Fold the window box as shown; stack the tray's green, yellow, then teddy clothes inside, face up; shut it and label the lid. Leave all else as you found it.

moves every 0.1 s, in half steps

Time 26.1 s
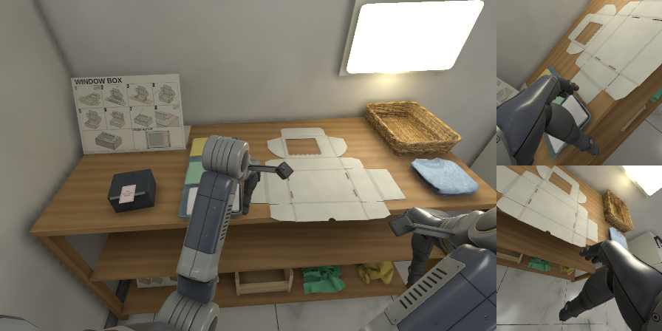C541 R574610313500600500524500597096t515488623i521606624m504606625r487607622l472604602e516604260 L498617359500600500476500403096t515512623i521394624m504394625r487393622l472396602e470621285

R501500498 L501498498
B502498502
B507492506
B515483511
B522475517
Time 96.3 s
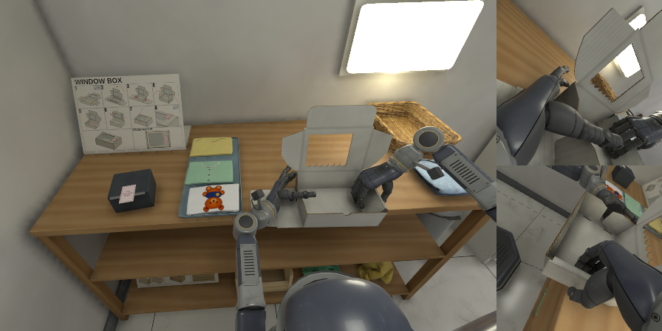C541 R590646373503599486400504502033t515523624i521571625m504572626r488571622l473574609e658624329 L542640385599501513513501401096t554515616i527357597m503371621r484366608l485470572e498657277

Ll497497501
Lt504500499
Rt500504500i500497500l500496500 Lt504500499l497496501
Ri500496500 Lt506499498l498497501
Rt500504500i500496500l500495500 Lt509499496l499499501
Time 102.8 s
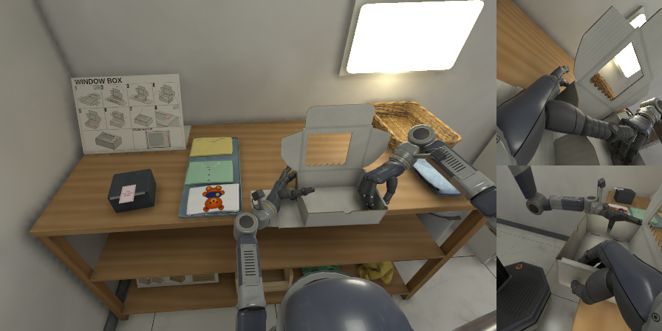C541 R593644369491584447401486496012t514535622i521563625m504562624r487562621l473567609e653622333 L542640385599501513513501401096t571513609i527357597m503371620r484366608l483464575e498657277

R500502500m500497499 Ll501504499
R500514500 Ll499505498
R502526501t502502500 Ll498504496
R502534501m501497499r500499499e504506495 Ll497503494
R502544501i500499500
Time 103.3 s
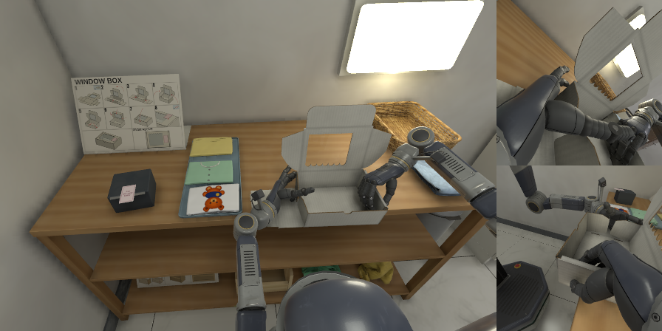C541 R593646369490586449401485495011t516536623i521563625m505561624r488561621l473567609e654623332 L542640385599501512512501401096t571513609i527357597m503371620r484366608l483470571e498657277

R502554499t500501499m500498498 Ll498499498
R502560499t499502499r500501500 Ll499496502
R505558497 Ll500496503
Rt498503499 Ll500496505
Rm500499500 Ll500497506
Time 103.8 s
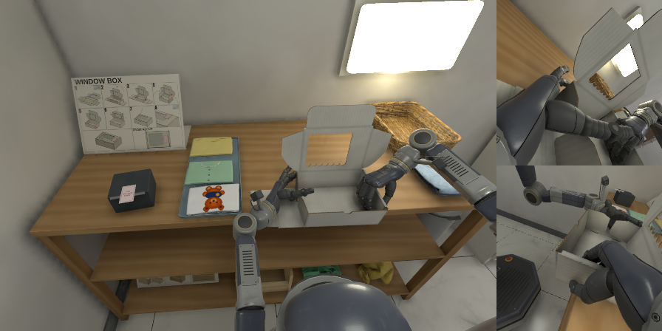C541 R592648370489590458401485493012t517535623i521562625m505561622r488562621l472566609e655624331 L542640384599500511511502401096t571513609i527357597m503371620r484366608l483466572e498656277

Rt497503498 Ll500499505
Ll500502502
Rt497504498m500498500 Ll500505498
R504548493 Ll499505496
R504532493i499499500 Ll498504493
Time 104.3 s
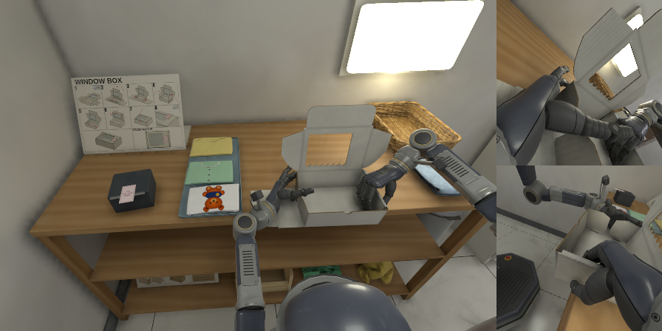C541 R592648370489590458401485493012t516535622i521562625m505561623r488562621l472566609e655624331 L542640384599500511511502401096t571513609i527357597m503371620r484366608l484469574e498656277

R504514493t498505499m500499501
R504496495 Ll498500496
R503484497t500505499i500499499 Ll499497500
R501488498t501504499m500497499 Ll500496502
R501494498t502504499m500497498r500499500 Ll500496505
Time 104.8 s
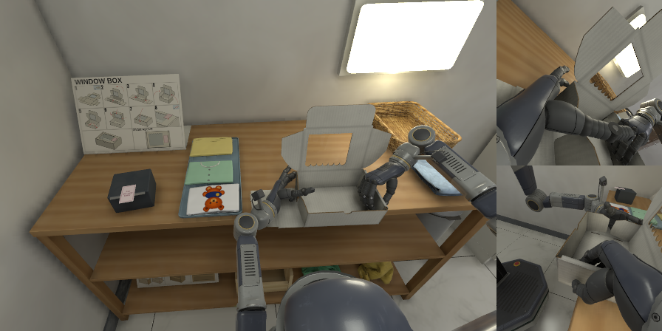C541 R593645369491586449401487495010t513537622i520563625m505562625r488562621l473567609e654623332 L542640385599501513513500401096t571513609i527357597m503371620r484366608l483467569e498657277

Ri501498499 Ll500497507
Rt503503499
Rt502498501i501501500m499500500r500501501l499497500 Ll499501503
R500498500t502503500i500498500m500499500r500500501l499495500 Ll498504499
R500496500t501510497i500494498m500497499r500499500 Ll499505497
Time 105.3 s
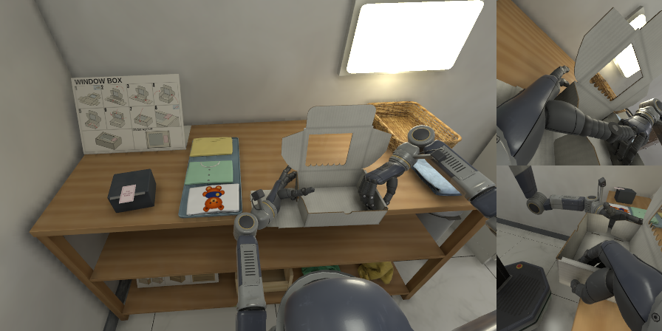C541 R593644369491584447401486496012t515536622i521563624m504563625r487563622l472564609e653622333 L542640385599501513513500401096t571513609i527357597m503371620r484366608l484466576e498657277

Rt502513496i500492498m500496499r500497499 Ll498504494
Ri500492498m500495499r500497499l500498500 Ll498503493
Rm500495499 Ll498501495
Rt501511496 Ll498499498
Rt501512496i500492498l501499500 Ll499496503
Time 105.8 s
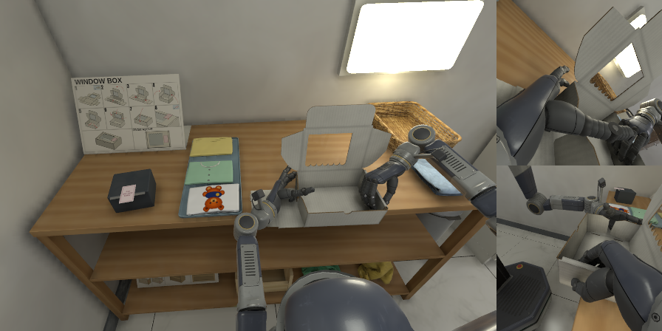C541 R593644369491584447401486496006t515539622i521561624m504560625r487560621l472560609e654622333 L542640385599501513513500401096t571513609i527357597m503371620r484366608l483470568e498657276

Rm500496499r500499500 Ll500496505
Rl500499500 Ll500497507
Rt502513495i499491497m501495498l500498500 Ll500498506
R498502501r500498500 Ll499500504
R498512501 Ll499502501
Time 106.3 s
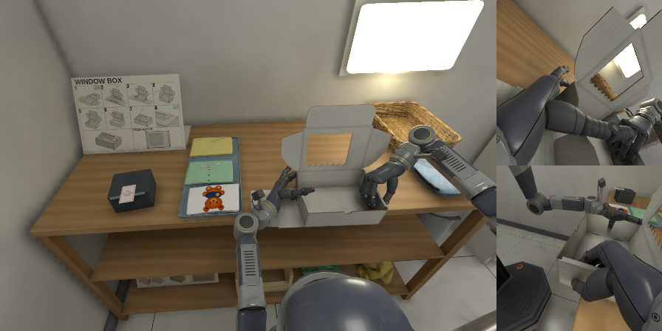C541 R593644369491584447401486496005t516540622i521560624m504559625r487559621l472558609e654622333 L542640385599501513513500401096t571513609i527357597m503371620r484366608l484465576e498657277

R498522501 Ll499505497
R498530501r500498499 Ll498504494
R498538499 Ll498504493
R498546499 Ll498502495
R498552499e500514492 Ll499499497
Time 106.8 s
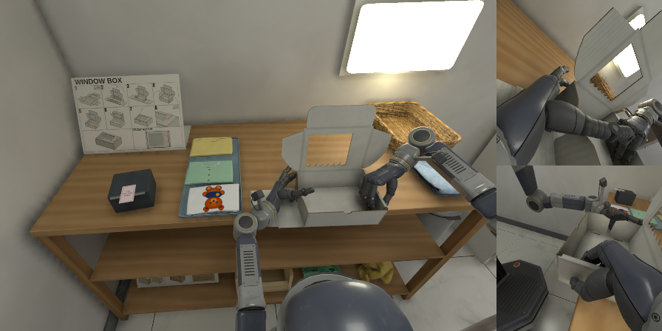C541 R593646369490586450401485494004t519540622i521559624m505558624r487558621l472558609e653623332 L542640385599501512512501401096t571513609i527357597m503371620r484366608l482470569e498656277

R499552498 Ll500496501
Ll500496503
Ll500497506
Ll500497507
Ll500499505
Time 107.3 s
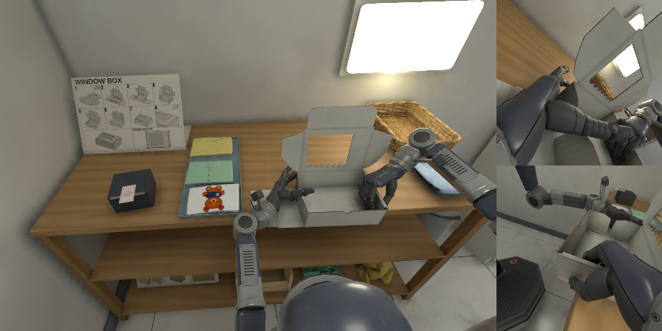C541 R593647369490588453401485493004t521540622i521559624m505558624r487557621l471558609e654623332 L542640385599500511511501401096t571513609i527357597m503371620r484366608l483465574e498657277

Ll499501503
Rt497510497i500494499l501500500 Ll499504499
Rt499503499i500498500m500499500 Ll499505496
Rt500499500i500501500m500501500r500501500l500501500 Ll498504493
Rt500498500i500502500m500502500r500503500l500503500 Ll498503493
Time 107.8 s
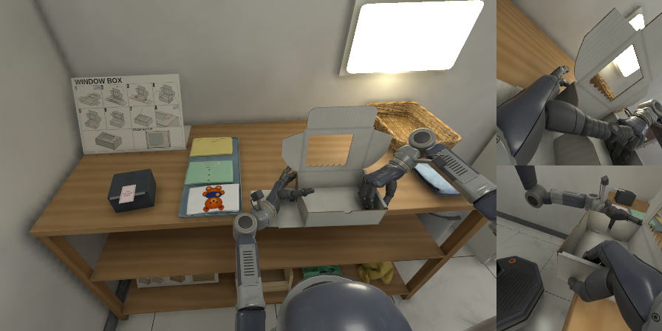C541 R593647370489589455401485493007t522538622i521560625m505559624r487558621l470558609e655623332 L542640385599500512512501401096t571513609i527357597m503371620r484366608l483470571e498657277

Rt499498500i500504500m500504500r500504500l501504500 Ll498501496
Rt499498500m500504500r500504500l501504500 Ll499498499
Ri500501500 Ll500496503
Ll500496504
R502536494 Ll500497507
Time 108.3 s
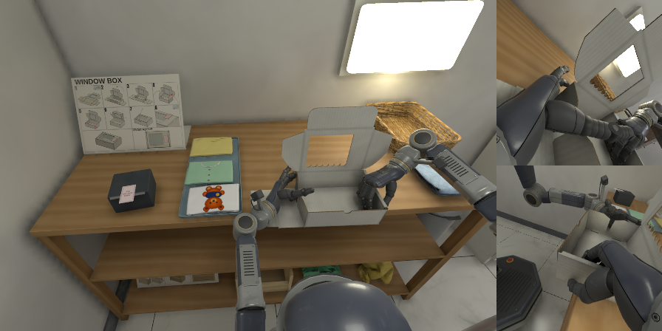C541 R593648370489589456401485494013t521535623i521562625m505563624r487562621l470562609e655624331 L542640385599500512512501401096t571513609i527357597m503371620r484366608l483466571e498657277

R502522494 Ll500498506
R502506494
R501490496t498498500i500501500m500502500r500503500l502505500 Ll500502500
R501480498t496495501i500502500m500502501r500504501l502506500 Ll499505496
R498484499t496494502i500503501m500503501l502505500 Ll498504495
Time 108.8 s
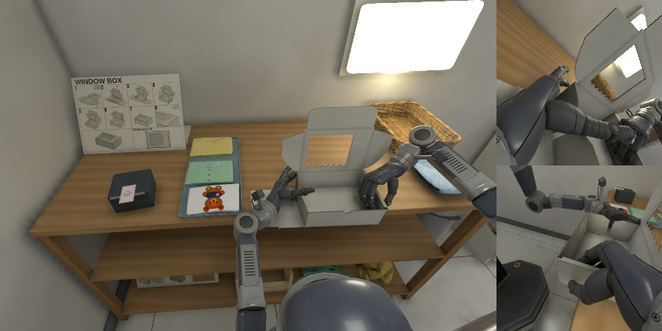C541 R593644369490585449401486496017t518532623i521564625m505565625r487565621l472567609e654623332 L542640385599501513513500401096t571513609i527357597m503371620r484366608l484468573e498657277

Rt497495502l501503500 Ll498504493
Rt498497501r500501500 Ll497502495
Ri500501500m499500500 Ll498500497
Rt499499500 Ll498497501
Ll500496504
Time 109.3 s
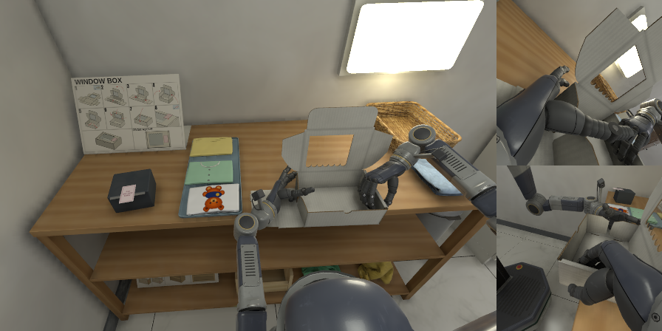C541 R593644369490584447401486496023t516528625i521566626m504566625r487567621l472569609e654622333 L542640385599501513513500401096t571513609i527357597m503371620r484366608l482468569e498657276

Ll500497507
R500502500 Ll500497507
hold
Ll500501502
R498502501 Ll500504498
Ll499505496
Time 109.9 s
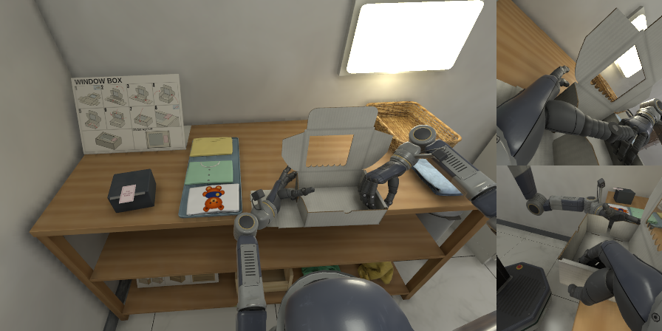C541 R594644369490584447401486496024t516528625i521566626m504566625r487567621l472569609e654622333 L542640385599501513513500401096t571513609i527357597m503371620r484366608l484466576e498657277

R496492501511502497500t499492500i500508500m500508500r500508500l500508500 Ll498504494
R495474503534504491500t499483500i500516500m500514500r501512501l500514500 Ll497503494
R492458508549504488500t500483500i500516500m500515501r500516500l500516500e534486489 Ll497501496
R486446513552504491500m500511500e531480494 Ll498499499
R475446522547508494500e517476505 Ll499496503
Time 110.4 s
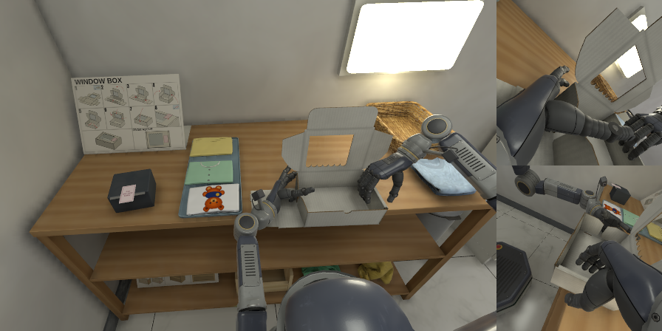C541 R592636371495597476400494496057t515511625i521583626m504582626r487583622l472586609e659619331 L542640385599501513513500401096t571513609i527357597m503371620r484366608l482469568e498657276

R460452533539514494500r500502500 Ll500496504
R443470541527520493500 Ll500497506
R433498542517524492500 Ll500498506
R437534533510522492500 L498516499l500500504
R454568517 L497498503l500502501
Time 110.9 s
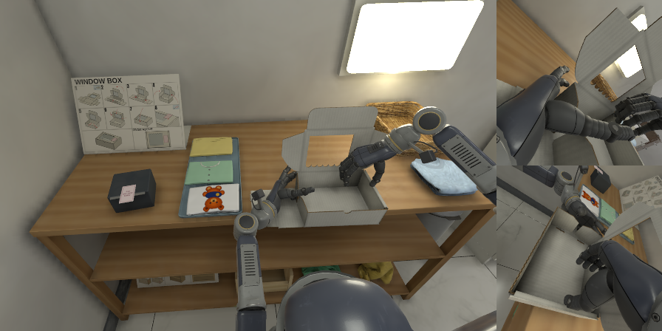C541 R579632382500600500401500513060t515509625i521584626m504584625r487585622l472587609e655615336 L542640385599501513513500401096t571513609i527357597m503371620r484366608l484465576e498657277

R474584503 L496480507l499505496
R490580497e500538477 L495464511l499504494
R499566496 L479458509m501499499l498502496
R503554497 L449468505l499499499
R501538496 L425482502m501498498e466484509
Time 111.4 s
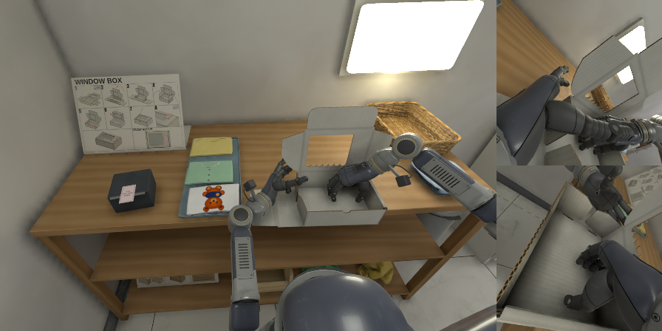C541 R575650382500600500401499514060t515509625i521583625m504584625r487585622l472587609e654624331 L536632388599494513513496401096t571513609i527357597m504370620r484366608l482469571e494655280

R503530497 L416490498l500499501e465484505
R502530499t500501500 L435496495
Ri500502500 L469498498
Rm501501501 L496500501
Rt500503500i500503500
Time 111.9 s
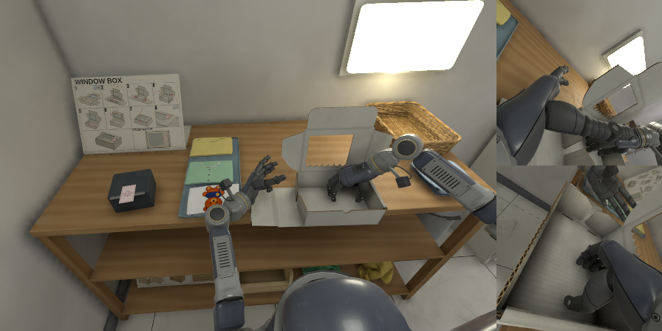C541 R575650382500600501401500514060t515508624i521583625m504584625r487585622l472587609e653624331 L523631387599493513513496401096t571513609i527357597m504368618r484366608l482468572e489653280

Rm501502501
hold
Ri500503501m500502501 L497500495499500504500t485501508i498515515m500525507r503527513l498495515
R503530497t500503501 L478500465501500525500t453493516i494557529m500537507r504539513l493468537
Rt500504501i499504501 L458500435504498547500t447487513l491446533
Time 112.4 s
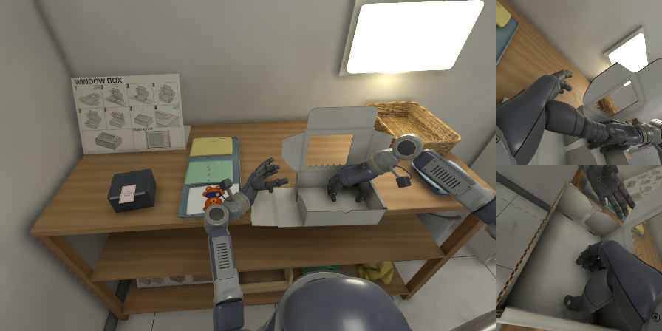C541 R575650382499600501401499514060t515508624i521583625m504584625r487585622l472587609e653624331 L521631384599501513513498401096t552513618i524377615m504391625r487390620l480461592e488653278

L449500420506496555500r501516502
L450500418507498558500t485487501i499509501m500511500r500513500e486498451
L450500418505498559500t496489500i500504500m500511500r500506500l499493499
Ri500504500 L450500418505498559500t499497500i500502500m500501500r500507500
Ri500505500 L452500418505498559500t500488500i500510500m500502500
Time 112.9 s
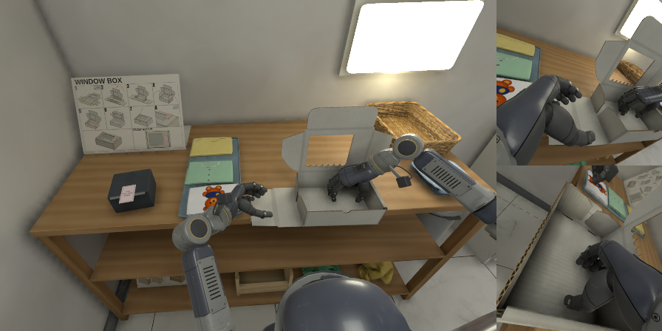C541 R575650382499600501401499514060t515509624i521583626m504584625r487585622l472587609e653624331 L507632362585550518515511402065t515494625i521414626m504413625r488412621l473413609e487653265

L455506421505498557500t500497500i500501500m500503500
Rt500504500 L460530441506496539500t500490500i500504500m500506500e548520478
L466558464505494518500t500502500i500496500m500503500e590534497
L471582484506494500500e616536515
L476596496506492491500e614524523
